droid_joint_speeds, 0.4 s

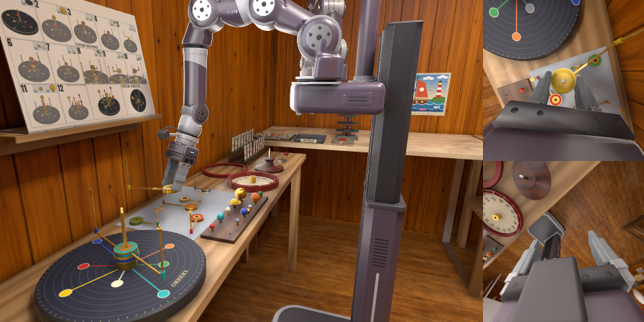R joints 66 14 33 118 0 15 -38, 177 -447 297, 0 0 -100, -47 -88 0, 94. L joints 7 59 20 98 -121 22 -5, 448 311 140, 19 35 -92, 88 -47 0, 46. Torso joints 933. Base. Camera -37 1040 426, 33 -91 -24, -94 -34 0

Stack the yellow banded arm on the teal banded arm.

[0.00, 0.00, 0.00, 0.00, 0.00, 0.00, 0.00, 0.00, 0.48, -0.17, -0.23, 0.24, 0.57, -0.06, -0.41, 0.62, 0.000, 0.000, 0.000, 0.000]
